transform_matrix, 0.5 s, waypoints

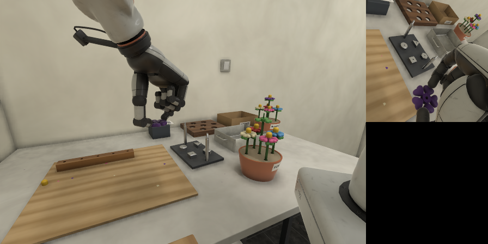R 522 -75 236, 1 0 -100, -16 -99 0, 27, tips 24 33 155, 24 99 157, 9 64 89, -14 61 80, -31 60 72. Base. Camera 290 298 365, 37 -89 -27, -92 -38 -1
matrix: 0.988 -0.155 0.010 0.522 -0.155 -0.988 0.002 -0.075 0.010 -0.004 -1.000 0.236; gripper: 0.027; thumb: 0.024 0.033 0.155; index: 0.024 0.099 0.157; middle: 0.009 0.064 0.089; ring: -0.014 0.061 0.080; little: -0.031 0.060 0.072
base: 0.000 0.000 0.000

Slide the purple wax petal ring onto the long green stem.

matrix: 0.976 -0.217 -0.004 0.395 -0.217 -0.976 -0.004 -0.187 -0.003 0.005 -1.000 0.277; gripper: 0.011; thumb: 0.024 0.040 0.154; index: 0.025 0.092 0.154; ring: -0.015 0.061 0.080
